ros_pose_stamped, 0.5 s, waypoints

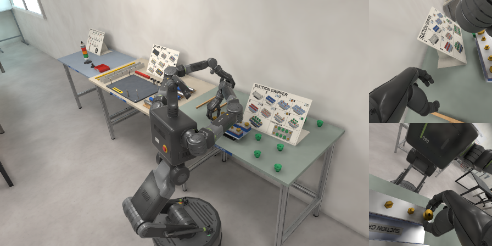R 396 118 953, 0 0 -100, -100 9 0, 30, tips 15 23 124, 24 68 125, 6 69 125, -10 40 66, -21 39 60. L 621 260 1043, 0 -1 -100, -70 71 -1, 47, tips 15 -16 124, 24 -77 125, 6 -77 125, -10 -41 66, -22 -40 59. Base. Camera -577 -1288 2066, 39 74 -55, 85 -52 -11
right_pose: {position: {x: 0.3958, y: 0.1175, z: 0.9527}, orientation: {x: 0.676, y: -0.737, z: 0.001, w: 0.001}}
right_gripper: {position: 0.0302}
right_thumb: {thumb_x: 0.0148, thumb_y: 0.0234, thumb_z: 0.1243}
right_index: {index_x: 0.0237, index_y: 0.0685, index_z: 0.1255}
right_middle: {middle_x: 0.0064, middle_y: 0.0687, middle_z: 0.1251}
right_ring: {ring_x: -0.0098, ring_y: 0.0402, ring_z: 0.0660}
right_little: {little_x: -0.0214, little_y: 0.0394, little_z: 0.0598}
left_pose: {position: {x: 0.6208, y: 0.2603, z: 1.0426}, orientation: {x: 0.380, y: -0.925, z: 0.005, w: 0.002}}
left_gripper: {position: 0.0465}
left_thumb: {thumb_x: 0.0152, thumb_y: -0.0159, thumb_z: 0.1241}
left_index: {index_x: 0.0240, index_y: -0.0775, index_z: 0.1254}
left_middle: {middle_x: 0.0064, middle_y: -0.0773, middle_z: 0.1251}
left_ring: {ring_x: -0.0098, ring_y: -0.0405, ring_z: 0.0660}
left_little: {little_x: -0.0217, little_y: -0.0395, little_z: 0.0595}
base: {forward: 0.0000, left: 0.0000, turn_left: 0.000}

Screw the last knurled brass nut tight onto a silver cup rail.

right_pose: {position: {x: 0.3958, y: 0.1175, z: 0.9525}, orientation: {x: 0.676, y: -0.737, z: 0.001, w: 0.001}}
right_gripper: {position: 0.0157}
right_thumb: {thumb_x: 0.0158, thumb_y: 0.0360, thumb_z: 0.1216}
right_index: {index_x: 0.0234, index_y: 0.0586, index_z: 0.1242}
right_middle: {middle_x: 0.0064, middle_y: 0.0598, middle_z: 0.1234}
right_ring: {ring_x: -0.0098, ring_y: 0.0394, ring_z: 0.0655}
right_little: {little_x: -0.0208, little_y: 0.0395, little_z: 0.0593}
left_pose: {position: {x: 0.6207, y: 0.2604, z: 1.0425}, orientation: {x: 0.379, y: -0.925, z: 0.005, w: 0.002}}
left_gripper: {position: 0.0467}
left_thumb: {thumb_x: 0.0158, thumb_y: -0.0160, thumb_z: 0.1240}
left_middle: {middle_x: 0.0064, middle_y: -0.0773, middle_z: 0.1248}
left_ring: {ring_x: -0.0099, ring_y: -0.0406, ring_z: 0.0661}
left_little: {little_x: -0.0216, little_y: -0.0395, little_z: 0.0595}
base: {forward: 0.0002, left: -0.0001, turn_left: -0.001}
